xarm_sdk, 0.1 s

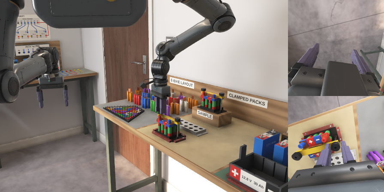R 291 -294 108, 0 0 -100, 95 31 0, 31. L 261 187 184, 0 0 -100, 0 -100 0, 94. Base. Camera -907 2 523, 95 -17 -27, -18 -98 -2
right.set_servo_cartesian([291.2, -293.5, 108.4, 179.9, 0.2, 108.0])
right.set_gripper_position(282)
left.set_servo_cartesian([261.1, 186.6, 184.3, -180.0, 0.0, 0.0])
left.set_gripper_position(850)
base.move(0.0, 0.0, 0.0)

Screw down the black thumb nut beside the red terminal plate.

right.set_servo_cartesian([291.0, -293.7, 108.2, 180.0, 0.1, 103.4])
right.set_gripper_position(164)
left.set_servo_cartesian([260.7, 186.7, 184.5, -180.0, 0.0, 0.0])
